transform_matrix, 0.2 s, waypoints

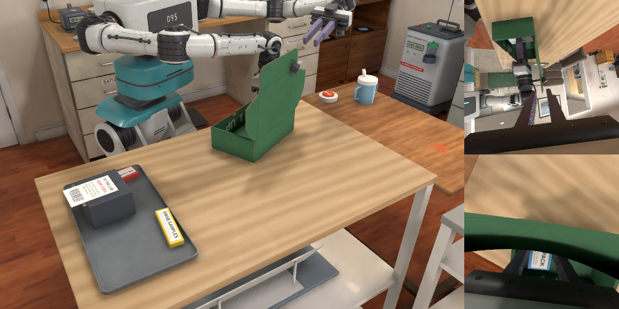R 495 56 49, 0 0 -100, 4 -100 0, 58. L 562 193 292, 2 -96 -28, 100 3 -3, 26. Base. Camera 1142 -991 695, -51 67 -54, 80 60 -1
right matrix: 0.999 0.037 -0.001 0.495 0.037 -0.999 0.002 0.056 -0.001 -0.002 -1.000 0.049; gripper: 0.058
left matrix: -0.035 0.999 0.022 0.562 0.276 0.030 -0.961 0.193 -0.961 -0.027 -0.277 0.292; gripper: 0.026
base: 0.000 0.000 0.000

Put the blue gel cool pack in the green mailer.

right matrix: 0.999 0.041 0.001 0.495 0.041 -0.999 0.003 0.056 0.001 -0.003 -1.000 0.025; gripper: 0.055
left matrix: -0.034 0.999 0.021 0.562 0.276 0.030 -0.961 0.193 -0.961 -0.027 -0.276 0.292
